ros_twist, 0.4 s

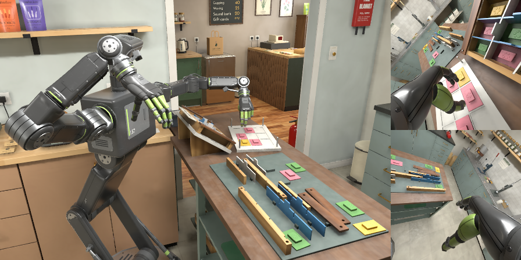R 360 -297 397, 0 0 -100, 100 0 0, 96, tips 15 -12 123, 21 106 124, 4 106 125, -13 107 122, -28 104 102. L 397 557 104, 0 0 -100, -43 90 0, 51, tips 15 -14 125, 23 -80 126, 7 -80 126, -10 -40 66, -21 -40 59. Base. Camera 824 -1006 687, -39 85 -36, 91 41 -3

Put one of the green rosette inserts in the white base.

right_twist: {linear: {x: -0.010, y: 0.007, z: 0.004}, angular: {x: -0.01, y: -0.01, z: 0.00}}
right_gripper: {position: 0.096}
right_thumb: {thumb_x: 0.000, thumb_y: 0.000, thumb_z: 0.000}
right_index: {index_x: 0.000, index_y: 0.000, index_z: 0.000}
right_middle: {middle_x: 0.000, middle_y: 0.000, middle_z: 0.000}
right_ring: {ring_x: 0.000, ring_y: 0.000, ring_z: 0.000}
right_little: {little_x: 0.000, little_y: 0.000, little_z: 0.000}
left_twist: {linear: {x: -0.007, y: 0.006, z: 0.000}, angular: {x: -0.01, y: -0.01, z: 0.00}}
left_gripper: {position: 0.051}
left_thumb: {thumb_x: 0.000, thumb_y: 0.000, thumb_z: 0.000}
left_index: {index_x: 0.000, index_y: 0.000, index_z: 0.000}
left_middle: {middle_x: 0.000, middle_y: 0.000, middle_z: 0.000}
left_ring: {ring_x: 0.000, ring_y: 0.000, ring_z: 0.000}
left_little: {little_x: 0.000, little_y: 0.000, little_z: 0.000}
cmd_vel: {linear: {x: 0.020, y: -0.026}, angular: {z: 0.001}}
